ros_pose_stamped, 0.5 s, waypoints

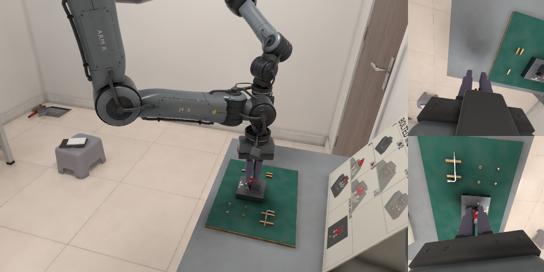R 370 -50 86, 0 0 -100, -98 -21 0, 12. L 362 202 122, 0 0 -100, 0 -100 0, 20. Base. Camera 380 -804 629, -18 85 -49, 97 22 3
right_pose: {position: {x: 0.3704, y: -0.0505, z: 0.0856}, orientation: {x: 0.777, y: -0.630, z: 0.001, w: 0.001}}
right_gripper: {position: 0.0122}
left_pose: {position: {x: 0.3615, y: 0.2018, z: 0.1220}, orientation: {x: 1.000, y: 0.000, z: 0.001, w: 0.000}}
left_gripper: {position: 0.0197}
base: {forward: 0.0000, left: 0.0000, turn_left: 0.000}

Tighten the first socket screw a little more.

right_pose: {position: {x: 0.3707, y: -0.0504, z: 0.0729}, orientation: {x: 0.776, y: -0.631, z: 0.001, w: 0.001}}
left_pose: {position: {x: 0.3616, y: 0.2017, z: 0.1223}, orientation: {x: 1.000, y: 0.000, z: 0.001, w: 0.000}}
